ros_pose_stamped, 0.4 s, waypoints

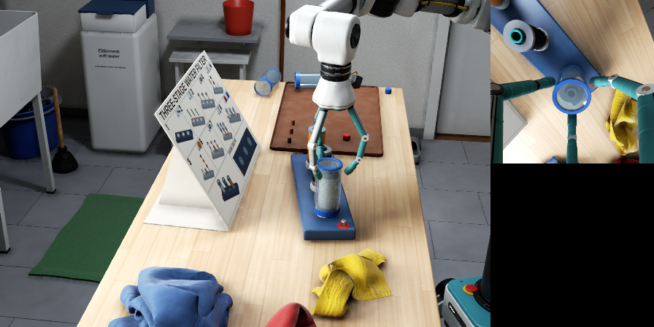R 613 179 960, 0 0 -100, -17 99 0, 61, tips 0 -36 199, 32 19 199, -32 18 200. Base. Camera 1021 1438 1642, -16 -88 -46, -98 18 0
pose: {position: {x: 0.6131, y: 0.1789, z: 0.9599}, orientation: {x: 0.083, y: -0.997, z: 0.000, w: 0.001}}
gripper: {position: 0.0606}
thumb: {thumb_x: 0.0000, thumb_y: -0.0363, thumb_z: 0.1988}
index: {index_x: 0.0317, index_y: 0.0189, index_z: 0.1990}
middle: {middle_x: -0.0322, middle_y: 0.0182, middle_z: 0.1995}
base: {forward: 0.0000, left: 0.0000, turn_left: 0.000}

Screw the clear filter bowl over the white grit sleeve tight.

pose: {position: {x: 0.6139, y: 0.1786, z: 0.9597}, orientation: {x: 0.595, y: -0.803, z: -0.001, w: 0.002}}
gripper: {position: 0.0630}
thumb: {thumb_x: 0.0000, thumb_y: -0.0381, thumb_z: 0.1998}
index: {index_x: 0.0330, index_y: 0.0192, index_z: 0.1999}
middle: {middle_x: -0.0330, middle_y: 0.0186, middle_z: 0.1996}
base: {forward: -0.0001, left: -0.0001, turn_left: 0.000}
